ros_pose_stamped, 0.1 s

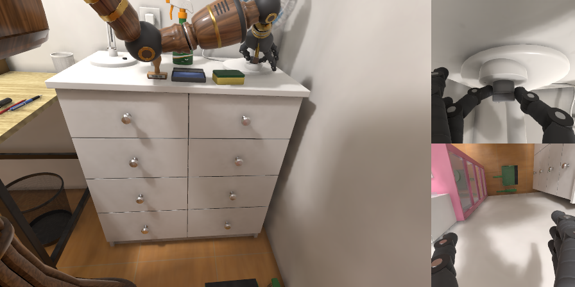R 666 30 1266, 0 0 -100, 0 100 0, 126, tips 0 -75 145, 23 74 147, 0 74 147, -23 74 147. L 599 607 915, 18 69 -70, -94 32 8, 26, tips 0 24 145, 23 -81 144, 0 -20 147, -23 -81 144. Camera 340 -224 1075, 14 83 -54, 99 -12 8
right_pose: {position: {x: 0.6657, y: 0.0305, z: 1.2662}, orientation: {x: 0.000, y: 1.000, z: 0.000, w: 0.000}}
right_gripper: {position: 0.1261}
right_thumb: {thumb_x: 0.0000, thumb_y: -0.0753, thumb_z: 0.1451}
right_index: {index_x: 0.0230, index_y: 0.0736, index_z: 0.1467}
right_middle: {middle_x: 0.0000, middle_y: 0.0736, middle_z: 0.1467}
right_ring: {ring_x: -0.0230, ring_y: 0.0736, ring_z: 0.1467}
left_pose: {position: {x: 0.5989, y: 0.6067, z: 0.9151}, orientation: {x: -0.524, y: 0.759, z: 0.253, w: 0.293}}
left_gripper: {position: 0.0258}
left_thumb: {thumb_x: 0.0000, thumb_y: 0.0236, thumb_z: 0.1448}
left_index: {index_x: 0.0230, index_y: -0.0806, index_z: 0.1442}
left_middle: {middle_x: 0.0000, middle_y: -0.0199, middle_z: 0.1466}
left_ring: {ring_x: -0.0230, ring_y: -0.0806, ring_z: 0.1442}

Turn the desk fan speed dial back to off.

right_pose: {position: {x: 0.6655, y: 0.0305, z: 1.2662}, orientation: {x: 0.000, y: 1.000, z: 0.000, w: 0.000}}
left_pose: {position: {x: 0.6001, y: 0.6062, z: 0.9166}, orientation: {x: -0.600, y: 0.698, z: 0.275, w: 0.277}}
left_gripper: {position: 0.0111}
left_thumb: {thumb_x: 0.0000, thumb_y: 0.0146, thumb_z: 0.1420}
left_index: {index_x: 0.0230, index_y: -0.0786, index_z: 0.1442}
left_middle: {middle_x: 0.0000, middle_y: -0.0079, middle_z: 0.1426}
left_ring: {ring_x: -0.0230, ring_y: -0.0786, ring_z: 0.1442}
